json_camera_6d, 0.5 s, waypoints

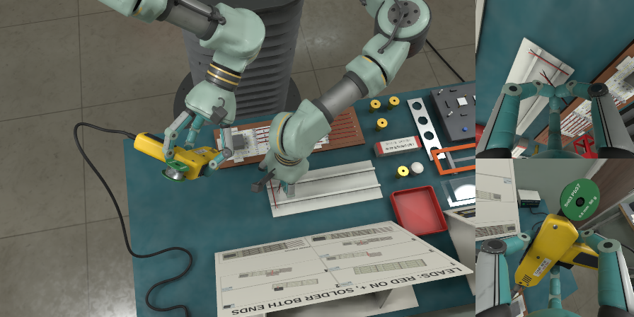R -91 2 757, -40 88 26, -87 -45 21, 63, tips 0 -42 146, 33 19 146, -34 20 146. L 107 48 968, 2 39 92, -96 -26 13, 0, tips 0 9 132, 8 -4 132, -6 -3 132. Base. Camera 951, -2 -38 -92
{"right": {"position": [-0.091, 0.002, 0.757], "rotation": [-0.300, 0.145, -0.943, -0.868, -0.452, 0.207], "gripper": 0.063, "thumb": [0.000, -0.042, 0.146], "index": [0.033, 0.019, 0.146], "middle": [-0.034, 0.020, 0.146]}, "left": {"position": [0.107, 0.048, 0.968], "rotation": [-0.293, 0.883, -0.366, -0.956, -0.263, 0.131], "gripper": 0.000, "thumb": [0.000, 0.009, 0.132], "index": [0.008, -0.004, 0.132], "middle": [-0.006, -0.003, 0.132]}, "base": [0.000, 0.000, 0.000]}

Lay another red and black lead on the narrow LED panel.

{"right": {"position": [-0.088, 0.001, 0.757], "rotation": [-0.298, 0.144, -0.944, -0.867, -0.454, 0.205], "gripper": 0.049, "thumb": [0.001, -0.012, 0.137], "index": [0.005, -0.010, 0.129], "middle": [-0.019, 0.011, 0.142]}, "left": {"position": [0.092, -0.024, 1.000], "rotation": [-0.935, 0.335, -0.117, -0.354, -0.861, 0.366], "gripper": 0.000, "thumb": [0.000, 0.006, 0.131], "index": [0.003, -0.002, 0.129], "middle": [-0.002, -0.001, 0.129]}, "base": [0.000, 0.000, 0.000]}
